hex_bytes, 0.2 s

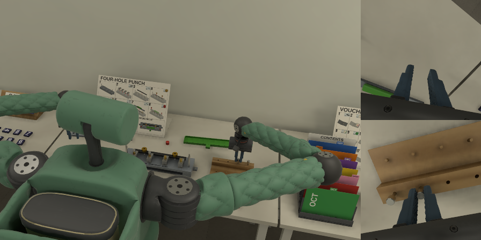R 312 1237 1386, 0 100 0, -98 0 22, 12. L -497 1124 1412, 0 100 0, -99 1 -13, 26. Base. Camera 1296, 1 59 81, 100 -2 0

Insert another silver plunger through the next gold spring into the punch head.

7FE80476C800800800FEF800800800800800800C49800800800
